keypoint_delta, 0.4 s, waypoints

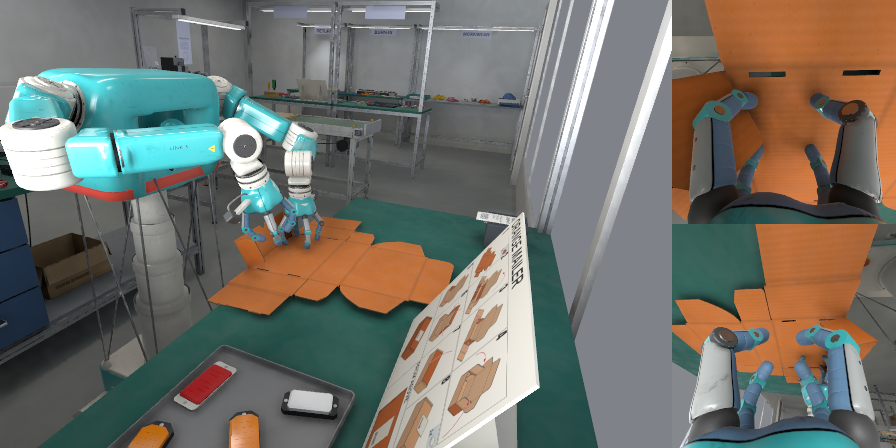R -112 333 765, 25 93 26, -34 -16 93, 44, tips 0 -30 121, 27 0 121, 0 27 121, -27 0 121. L -74 459 1021, 5 100 -3, 93 -4 37, 76, tips 0 45 123, 45 0 123, 0 -45 123, -46 0 123. Base. Camera 475, 2 37 93, 100 -5 0

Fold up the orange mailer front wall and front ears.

R510509440507501535530449563t500493502i511500502m500511503r489500503 L482512511530485483542505483t500500500i498500502m500501500r499500500 B500500500
